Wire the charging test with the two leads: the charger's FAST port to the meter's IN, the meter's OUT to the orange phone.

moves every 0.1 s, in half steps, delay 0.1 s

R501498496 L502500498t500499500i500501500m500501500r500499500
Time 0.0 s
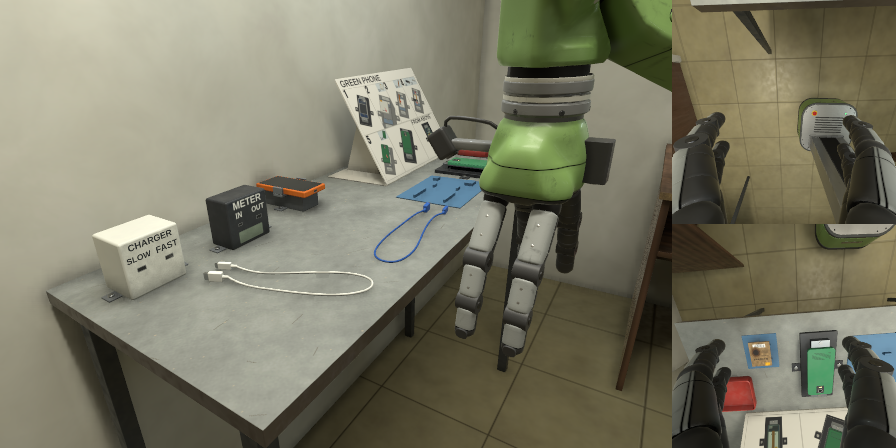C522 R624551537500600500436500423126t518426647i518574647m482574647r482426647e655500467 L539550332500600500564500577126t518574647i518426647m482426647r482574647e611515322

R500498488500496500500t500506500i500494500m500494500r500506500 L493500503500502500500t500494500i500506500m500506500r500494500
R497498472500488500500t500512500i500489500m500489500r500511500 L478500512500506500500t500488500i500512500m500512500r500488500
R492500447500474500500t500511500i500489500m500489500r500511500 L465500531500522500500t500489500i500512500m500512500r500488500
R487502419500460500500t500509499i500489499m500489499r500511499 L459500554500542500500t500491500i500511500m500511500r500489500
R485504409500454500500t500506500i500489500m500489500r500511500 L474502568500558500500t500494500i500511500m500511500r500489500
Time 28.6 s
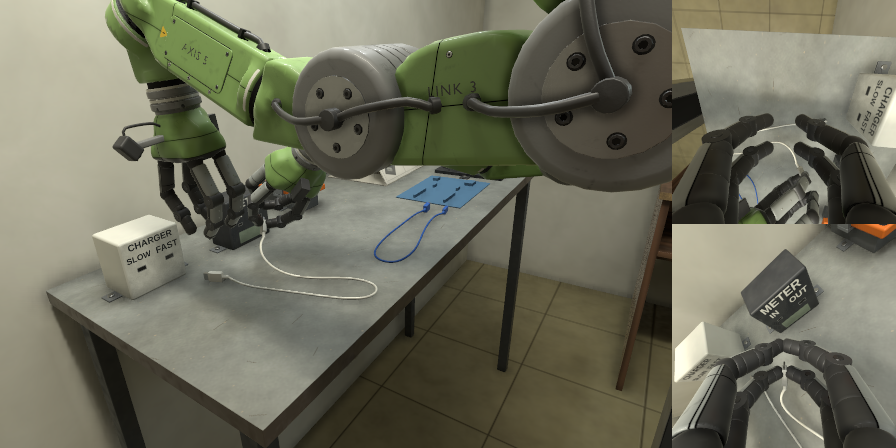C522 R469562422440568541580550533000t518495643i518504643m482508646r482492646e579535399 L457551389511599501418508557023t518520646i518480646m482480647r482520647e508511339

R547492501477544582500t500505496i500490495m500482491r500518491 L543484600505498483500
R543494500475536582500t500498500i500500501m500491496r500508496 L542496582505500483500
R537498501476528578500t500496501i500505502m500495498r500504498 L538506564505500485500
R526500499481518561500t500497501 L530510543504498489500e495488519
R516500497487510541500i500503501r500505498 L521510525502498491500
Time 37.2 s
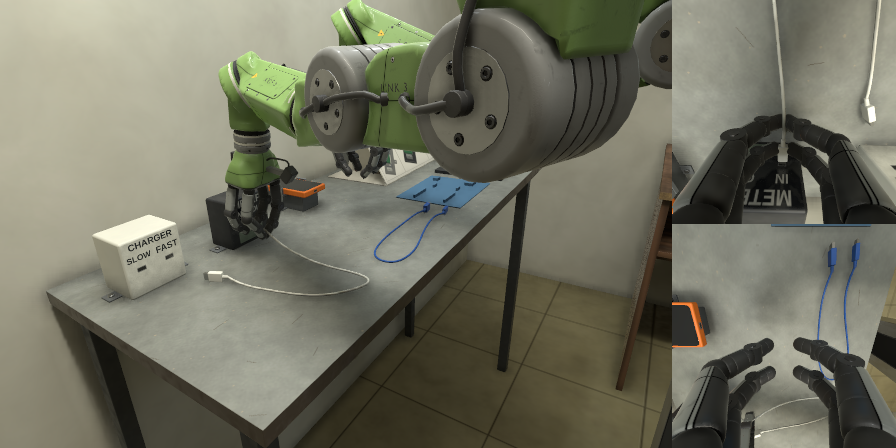C522 R511555456500600500582500442021t518482646i518518646m482518646r482482646e572514412 L461573430491599508440501420000t518505645i518496646m482489646r482510646e508510359

L487494508t500472481
L484494511
L484494511
hold
hold
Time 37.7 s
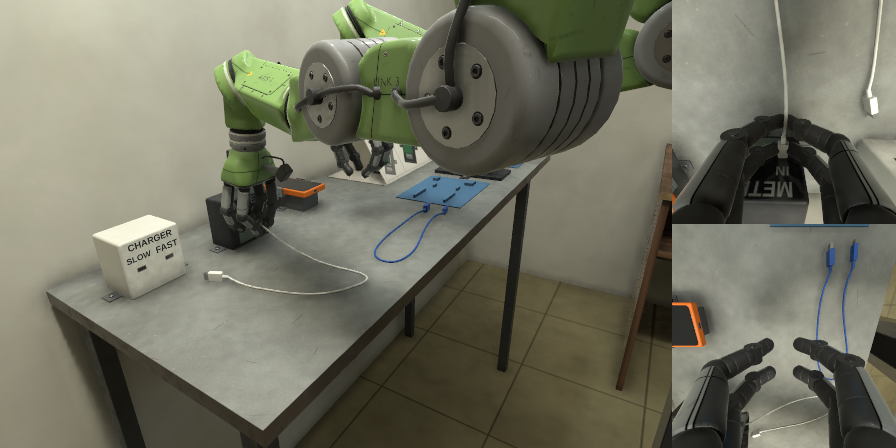C522 R511554456500600500582500442021t518482646i518518646m482518646r482482646e571514412 L459573432491599508440501420000t518505645i518496646m482489646r482510646e506509361

hold
L505498495
L508500490
L510502490
L510502490
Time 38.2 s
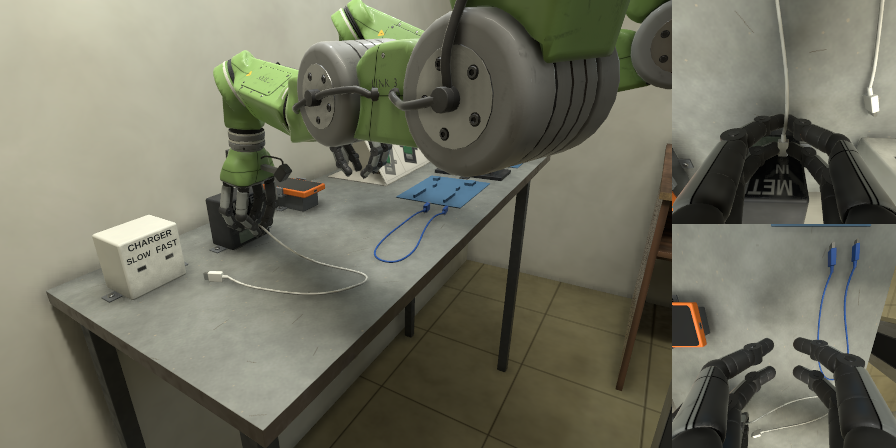C522 R511555456500600500582500442021t518482646i518518646m482518646r482482646e571514412 L459573431491599508440501420000t518505645i518496646m482488646r482510646e507510360

hold
hold
hold
hold
Lt500476484i500536473m500538475r500463475
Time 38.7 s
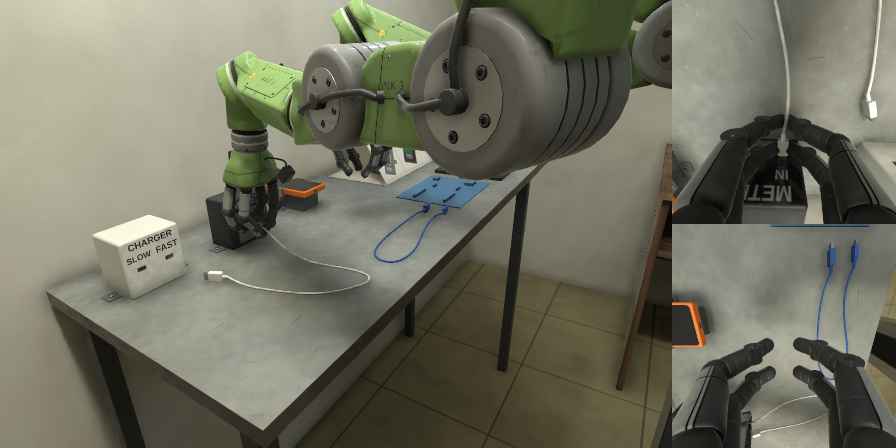C522 R512554455500600500582500442021t518482646i518518646m482518646r482482646e572514412 L461573430490599508440501420000t518505645i518496646m482488646r482510646e507510360

Lt500492494i500516489m500520490r500481490
Lt500509500i500492499m500499499r500502499
Lt500514502i500485501m500492501r500509501
L504498497t500512502i500485502m500491501r500510501
L505498495m500491501r500510501
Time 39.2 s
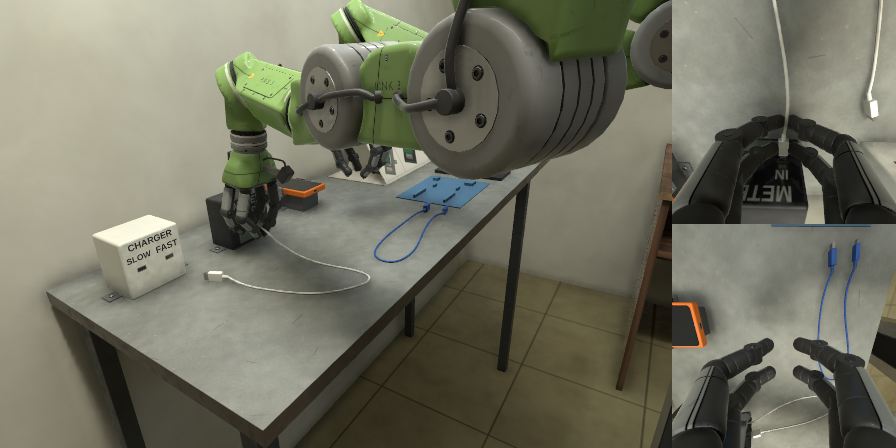C522 R511555456500600500582500442021t518482646i518518646m482518646r482482646e572514412 L460573430491599508440501420005t518512645i518491645m482486646r482513646e507510360

L513498492500500502500t500503500m500497500r500504500
L518498486501498504500t500496500i500503500m500504500r500496500
L516498487501498504500t500495500i500505500r500493500
L513498492503500504500t500495500m500505500r500495500
L507498495t500495500i500505500m500506500r500494500
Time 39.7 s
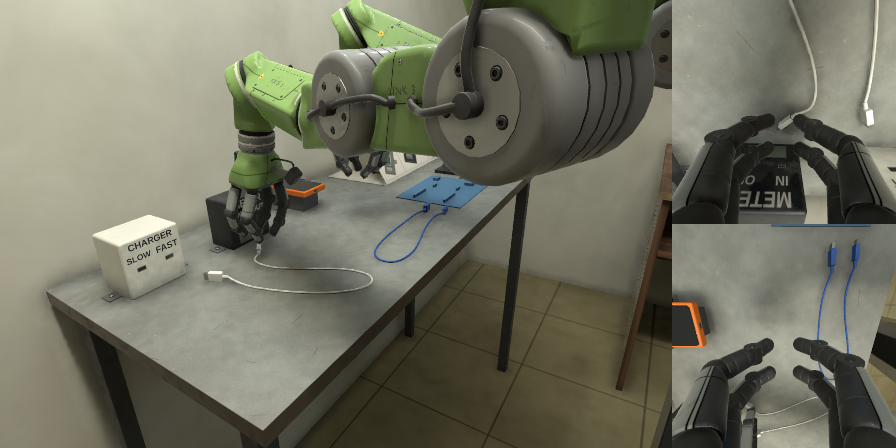C522 R511555456500600500582500442021t518482646i518518646m482518646r482482646e572514412 L464573428488599509441500419015t518515647i518484647m482483647r482517647e511512356

L501498496500500500500t500496500i500504500m500506500r500495500
Lt500496499i500505498m500506498r500494498
Lt500490496i500515494m500515494r500485494
Lt500499500i500501500m500501500r500499500
L500498500t500502501
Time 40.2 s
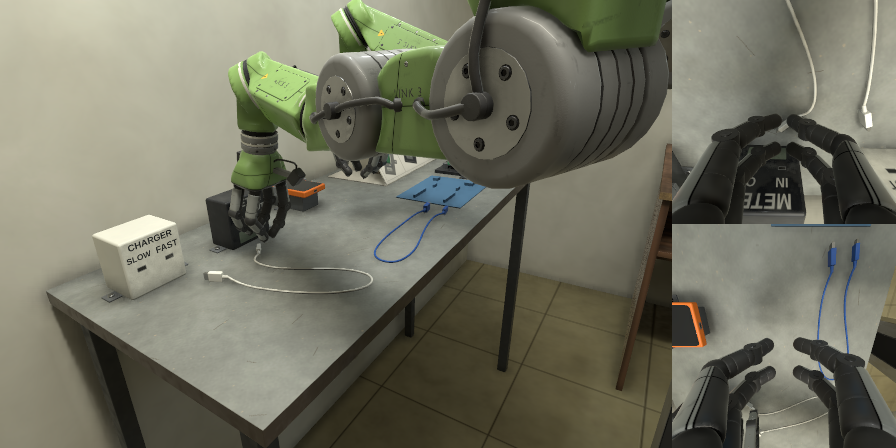C522 R511555456500600500582500442021t518482646i518518646m482518646r482482646e571514412 L464573428488599509441500419001t518508646i518492645m482492645r482508645e511512356

L496498503
L491498506
L487498508
L487498508
L491498506
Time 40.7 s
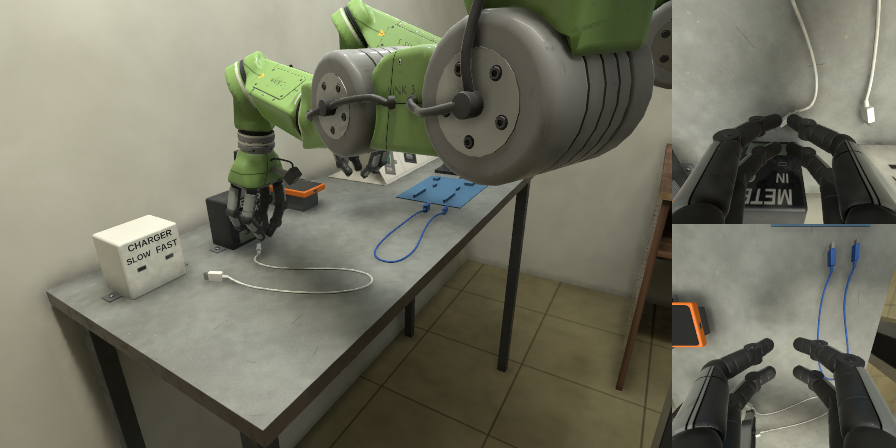C522 R511555456500600500582500442021t518482646i518518646m482518646r482482646e571514412 L462573430488599509441500419005t518510646i518490646m482490646r482510647e509511358

hold
hold
L503498495
L511498492
L514498489
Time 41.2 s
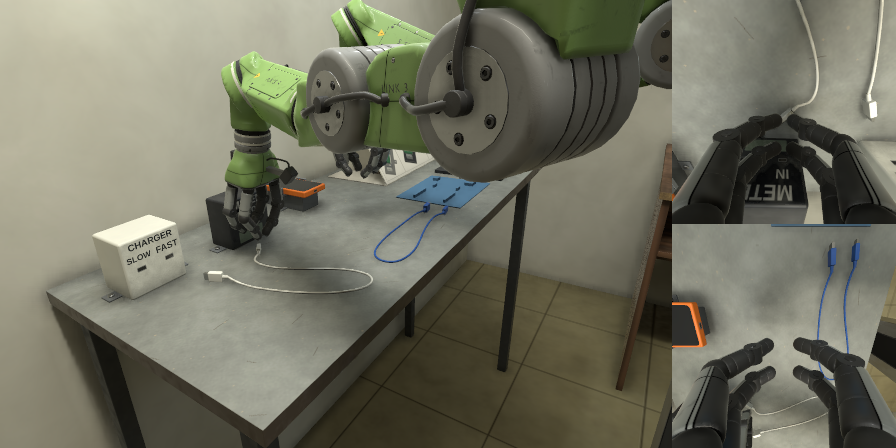C522 R511555456500600500582500442021t518482646i518518646m482518646r482482646e572514412 L461573430488599509441500419005t518510646i518490646m482490646r482510647e509511358

L512498490
L507500493
hold
hold
hold
R488502488500494500500 L507482493t500506500i500494500m500494500r500506500
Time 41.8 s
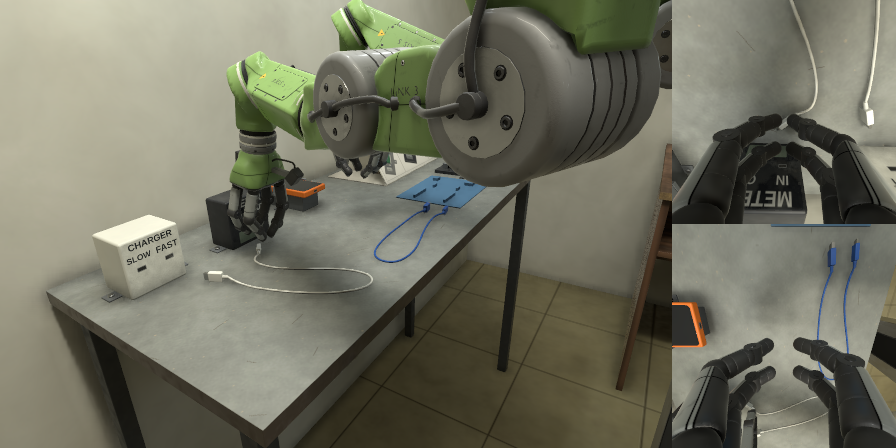C522 R511555456500600500582500442021t518482646i518518646m482518646r482482646e571514412 L463573429488599509441500419005t518510646i518490646m482490646r482510647e510512357

R469506475500486500500 L514464485498506500500t500508500i500491500m500491500r500508500
R443510458500476500500 L516448466496522501500
R420514444500466502500 L512442443494538499500
R407518436500460502500 L494452416490560500500r500502500
R399518429500456502500e465502500 L478466394487580498500e503520449
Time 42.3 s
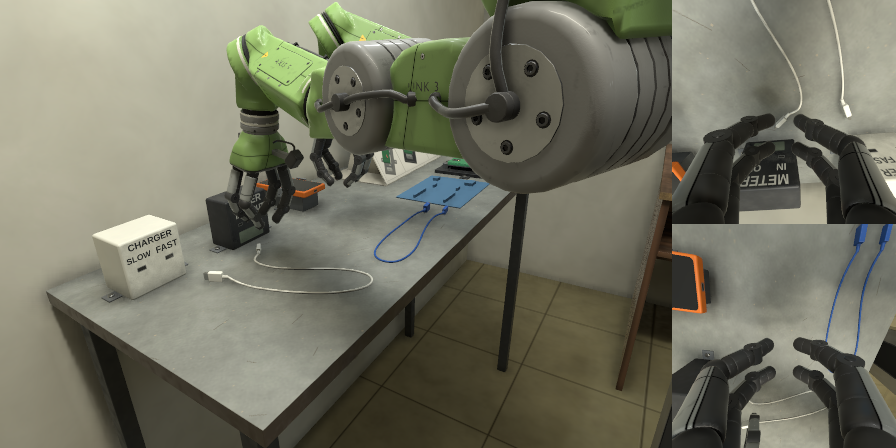C522 R497558446500600500592500461021t518482646i518518646m482518646r482482646e562515412 L466561420489599508425497434021t518518646i518481646m482481647r482518647e514510348

R397518428500456502500 L468478382485590497500
R397520430500456500500 L463484377485594497500
R407522436500458502500 L459486379487594496500
R420528444501462504500 L462488383487592496500t500501500i500499500m500499500r500501500
R439526456499470504500 L466488396489584496500
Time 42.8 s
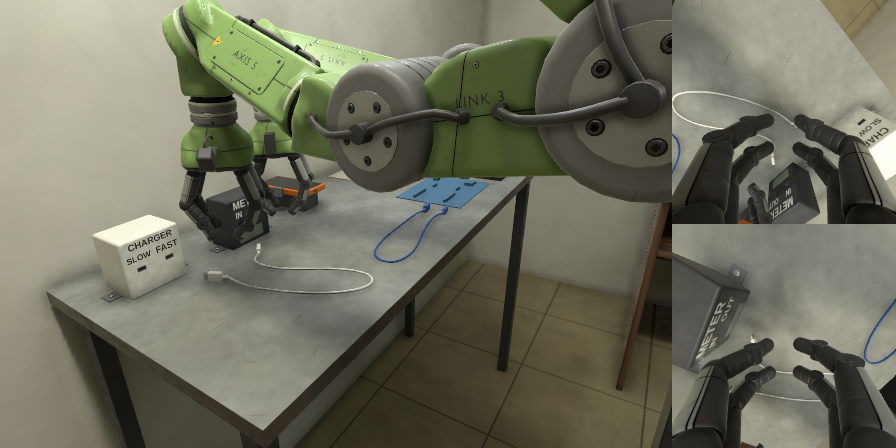C522 R473563429502600500600498497021t518482646i518518646m482518646r482482646e546512410 L458556391495600505400495504021t518518646i518481646m482481647r482519647e514514336

R460522471499480504500 L472490414493572495500t500501500
R479516486501490504500 L483494440495550497500
R493508493 L492496467496528499500
R500502498 L499498486
L502498498
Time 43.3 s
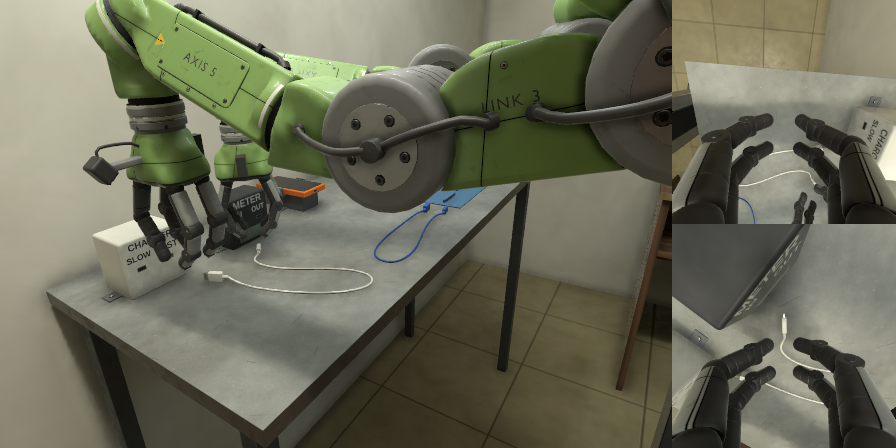C522 R462569422501600501599499513021t518482646i518518646m482518646r482482646e538512408 L451555371500600501418499557023t518519647i518480646m482480647r482519647e514515331

hold
hold
hold
L504498499500502500500
hold
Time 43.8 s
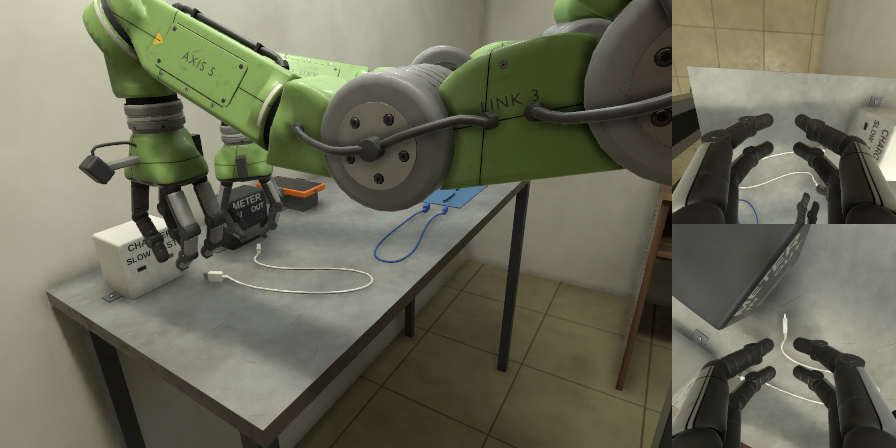C522 R462569422500600500599500513021t518482646i518518646m482518646r482482646e538512408 L451554371500600500418500557023t518519647i518480646m482480647r482519647e513515331

R504498501
hold
hold
hold
R503508504498500500500
R505520505496500499500
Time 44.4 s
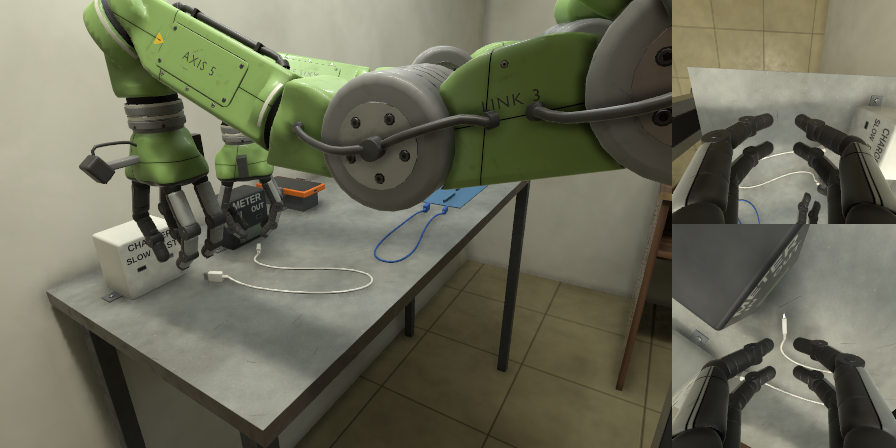C522 R462569422500600500599500513021t518482646i518518646m482518646r482482646e538512408 L451554371500600500419500558023t518519647i518480646m482480647r482519647e513515331

R505534505494500499500
R505542505494502501500
R505538505496502501500
R503528504498500500500t500502500i500498500m500498500r500502500
R502516500498500500500t500504500i500496500m500496500r500504500
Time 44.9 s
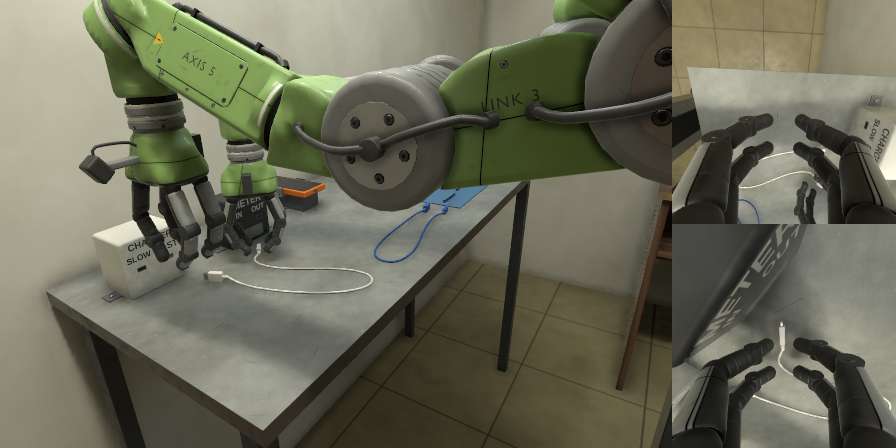C522 R463578423501600496599500512021t518482646i518518646m482518646r482482646e538516410 L451554371500600500419500558023t518519647i518480646m482480647r482519647e513515331

R502508500t500504500i500496500m500496500
Rt500504500i500496500m500496500r500504500
Rt500504500i500495500m500496500r500504500
Rt500504500m500496500r500504500
R504498499t500504500i500495500m500496500r500504500
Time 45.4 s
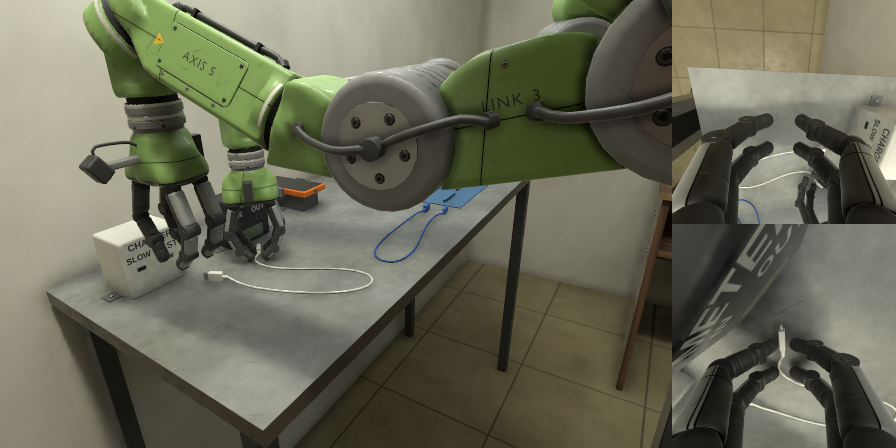C522 R463581423501600495599500512010t518487646i518513646m482513646r482487646e538517410 L451554371500600500419500558023t518519647i518480646m482480647r482519647e513515331

R506498497t500504500i500495500m500496500r500504500
R507498495t500499500i500498500m500496500r500504500
R514498489t500499500i500501500m500495500r500504500
R524498485m500495500r500505500
R531498482m500495500r500505500
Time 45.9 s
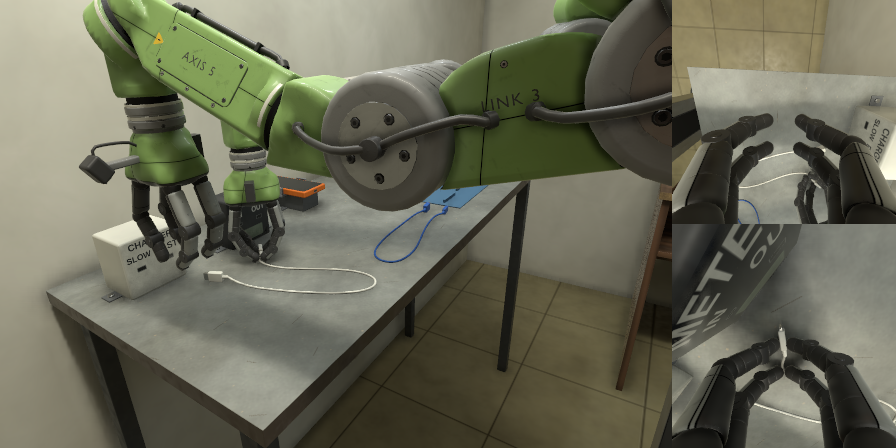C522 R465580422501600495599500512006t518488647i518511647m482507647r482492647e541518409 L451554371500600500419500558023t518519647i518480646m482480647r482519647e513515331

R531500480t500499500i500501500m500506500r500495500
R525500483t500494500i500507500m500512499r500489499
R518500488
R509500494t500495500
R504500497
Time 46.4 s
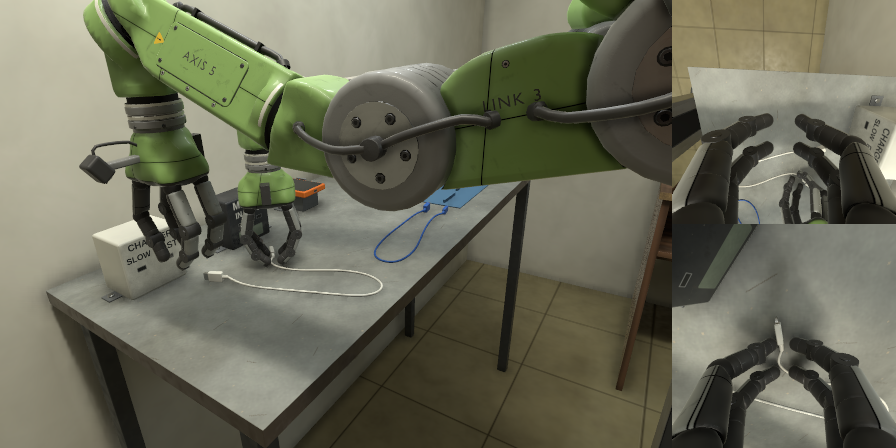C522 R471581418500600495599500512017t518483647i518517647m482516646r482484646e547521407 L451554371500600500419500558023t518519647i518480646m482480647r482519647e513515331

hold
R504498499
R504492499i500501500
R502484502
R502476510502500502500
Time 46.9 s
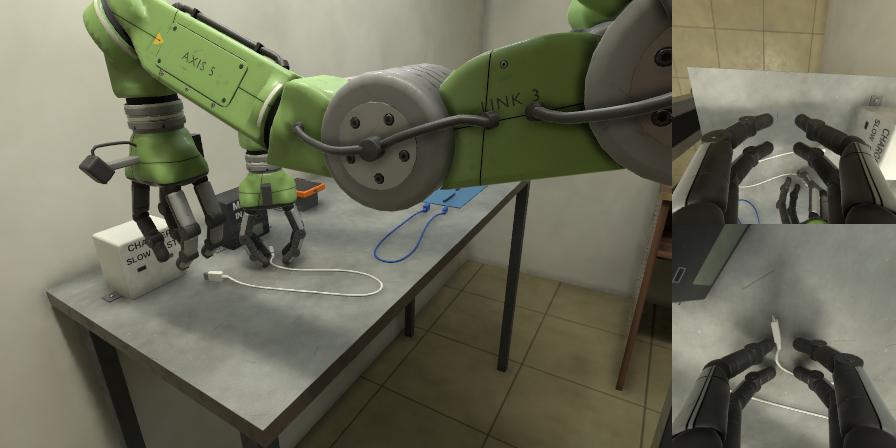C522 R471580417501600495599500512020t518482647i518518647m482518646r482482646e547521407 L451554371500600500419500558023t518519647i518480646m482480647r482519647e513515331

R499472518
R498474531504500499500
R498480543506500499500
R498488543504500501500
R498492535504500501500
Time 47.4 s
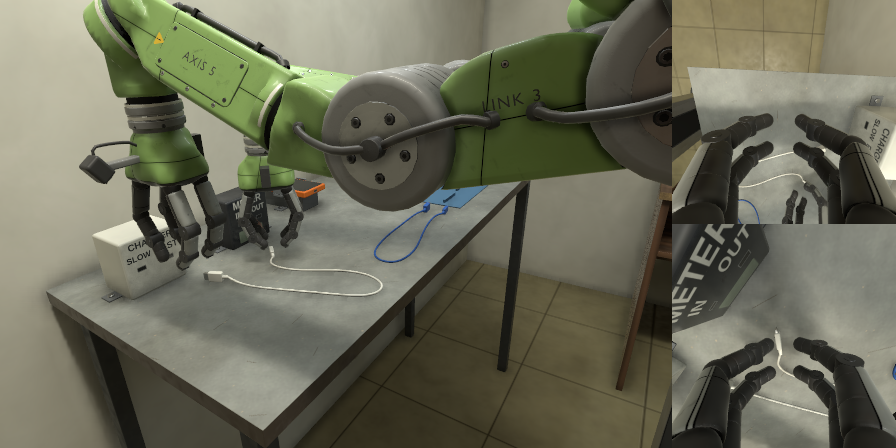C522 R470574424500600498599500512021t518482647i518518647m482518646r482482646e545517409 L451554371500600500419500558023t518519647i518480646m482480647r482519647e513515331

R500494520
R500496510
hold
hold
hold
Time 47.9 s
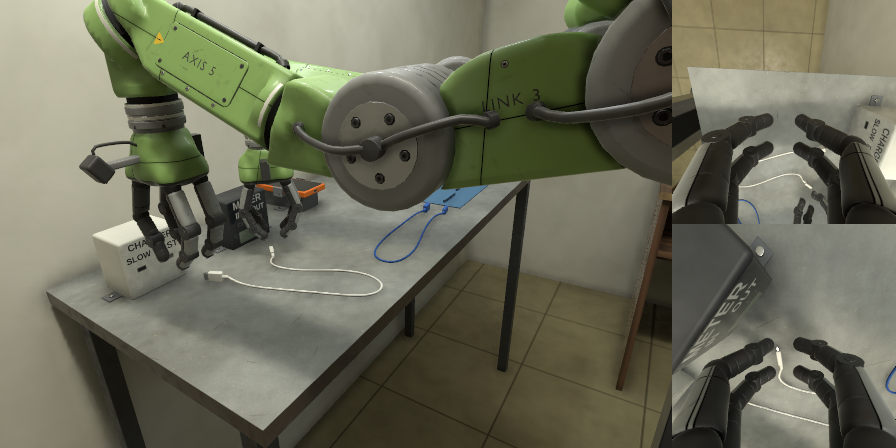C522 R469573430500600500599500512021t518482647i518518647m482518646r482482646e544516411 L451554371500600500419500558023t518519647i518480646m482480647r482519647e513515331

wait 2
R496504503500488500500t500502499i500497499m500498499r500502499
R491512504500474500500t500506498i500492497m500493498r500507498
R489520504500468500500t500502500i500498500m500499500r500501500
R489528506500468500500t500505499i500492498m500493498r500507498
R493526503500478502500t500502501i500499501m500499501r500501501
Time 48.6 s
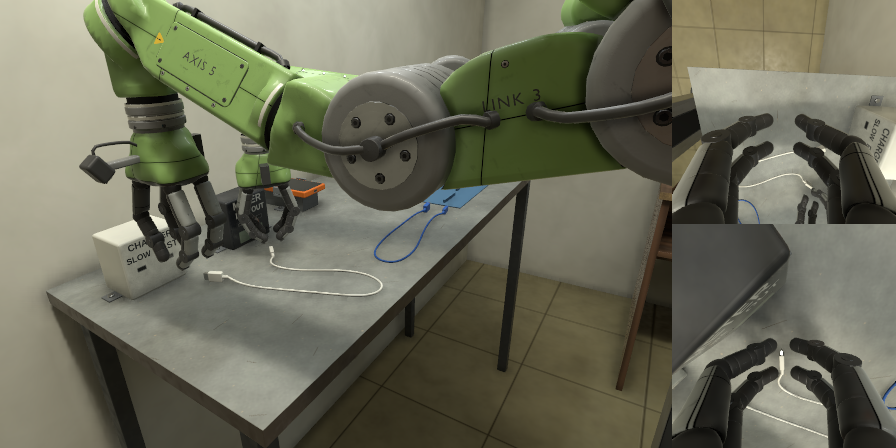C522 R467576430500600500596500528012t518486646i518514645m482514645r482486645e542516411 L451554371500600500419500558023t518519647i518480646m482480647r482519647e513515331

R498520500500488502500t500503501i500497501m500498501r500502501
R502512500t500503501i500498502m500499502r500501502
Rt500504500i500497501m500497501r500503501
Rt500505500i500495500m500496500r500504500
Rt500505500i500494500m500495500r500505500
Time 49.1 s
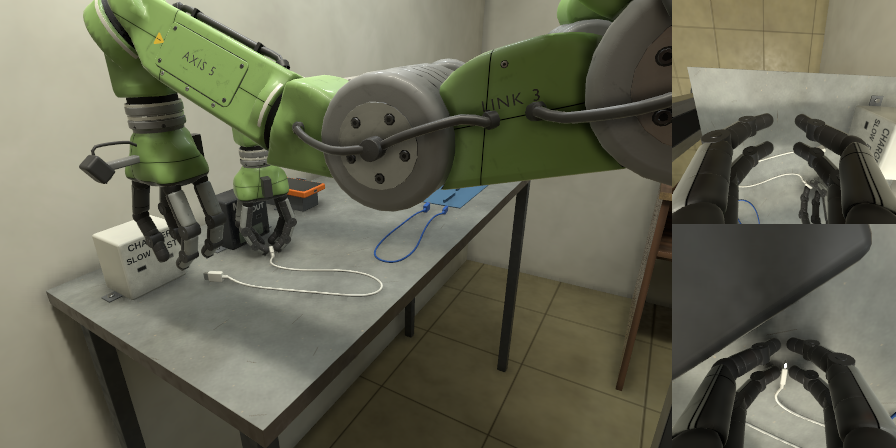C522 R466581431500600500592500539004t518490647i518510647m482512647r482488647e541517412 L451554371500600500419500558023t518519647i518480646m482480647r482519647e513515331

Rt500504500m500497500r500501500
Rt500510495i500485492m500484492r500517492
Rt500513492i500479488m500478488r500522488
Rt500506496i500490494m500489494r500512494
R502494500t500501499i500498498m500496498r500504498
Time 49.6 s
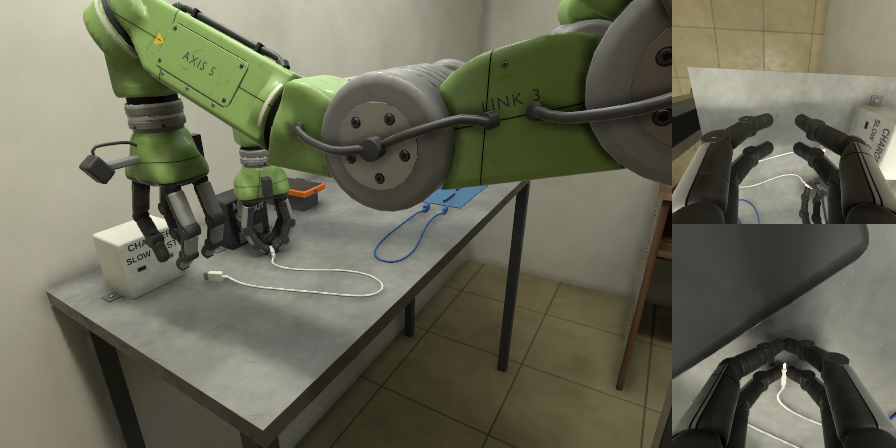C522 R466581431500600500592500538000t518495646i518505646m482509646r482491646e541517412 L451554371500600500419500558023t518519647i518480646m482480647r482519647e513515331

R502488500t500500499
R504478499503504506500i500498498
R506468499508510511500i500498499r500505498 L502498502
R511462496515522524500 L507496513500500498500
R515458495522534541500 L514492530501498496500
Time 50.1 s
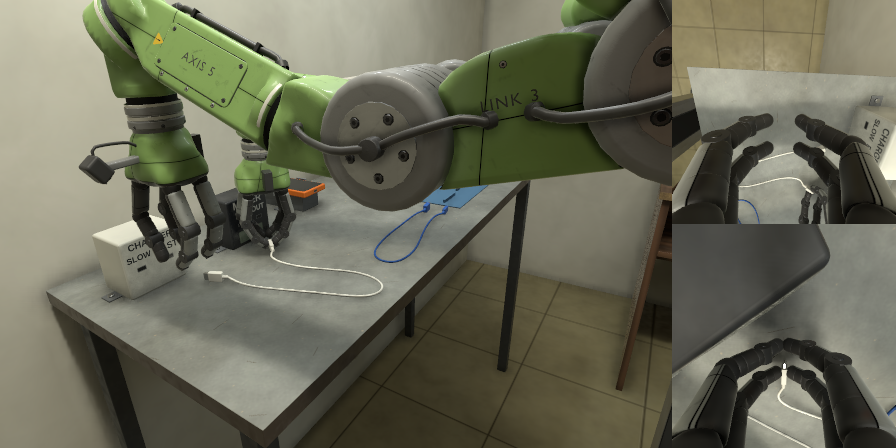C522 R466575431494600504594505533000t518493645i518506645m482510646r482490646e548520409 L451554371500600500419500558023t518519647i518480646m482480647r482519647e513514332

R523460494526542554500 L523484557502498491500
R530464488526546562500i500497499 L532480582502500487500
R536470483521546571500 L535476599503500485500
R539476480516544576500t500502500 L536478605505498483500
R539480479513540579500i500497499 L537482601505498483500
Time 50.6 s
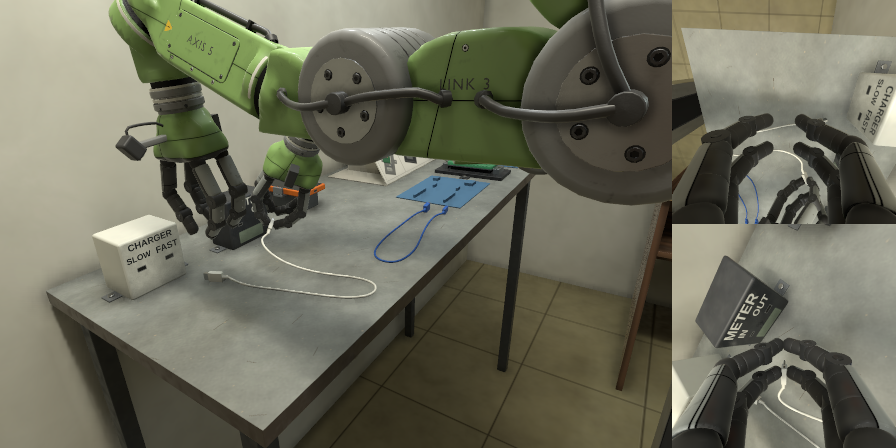C522 R472565429450579535584554501000t518493645i518506646m482509646r482490646e582536399 L458550391511599502418508557023t518519647i518480646m482480647r482519647e506504342

R537484479509534582500 L539488590505498483500
R533486480505526580500 L538500572505498483500
R529488480504518575500 L535508557503498485500
R519492482502510557500 L525510536504498489500
R510496486501504536500e515506505 L516508519503500493500e496514511
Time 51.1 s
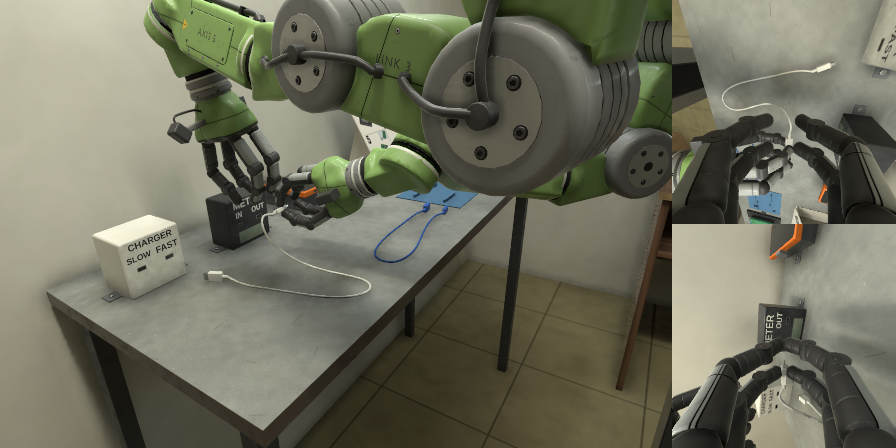C522 R480560425424534555533594488000t518493646i518507646m482510646r482490646e604542401 L467549411525597504420519556023t518519647i518480646m482480647r482519647e502500352

R505498493501502518500e505498503 L507504505e499512504
hold
hold
hold
hold
